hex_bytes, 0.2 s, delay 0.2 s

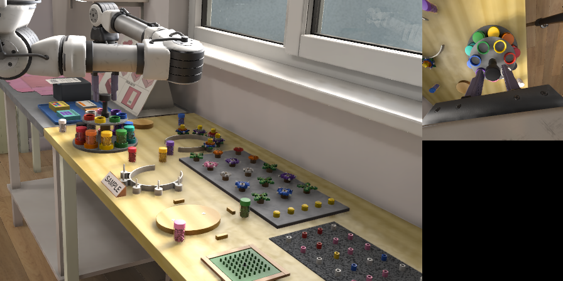R -280 351 1444, -1 100 0, -88 -1 -48, 40. Base. Camera 488, 2 31 95, 100 -5 0

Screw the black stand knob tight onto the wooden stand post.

800800800800800800D32800800800
